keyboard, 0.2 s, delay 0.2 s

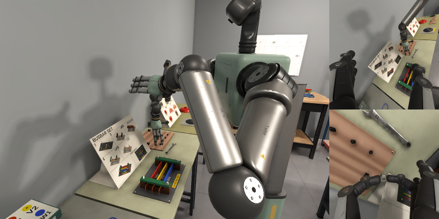R -57 619 1241, 1 100 0, 30 0 -95, 11, tips 0 -16 128, 23 80 144, 0 12 130, -23 79 145. L -52 166 735, -39 37 84, 88 42 22, 126, tips 0 76 145, 23 -74 147, 0 -74 147, -23 -74 147. Base. Camera 1548, 0 31 95, 100 -1 0

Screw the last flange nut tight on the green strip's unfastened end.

R> a3 r4 s29 q16 x11
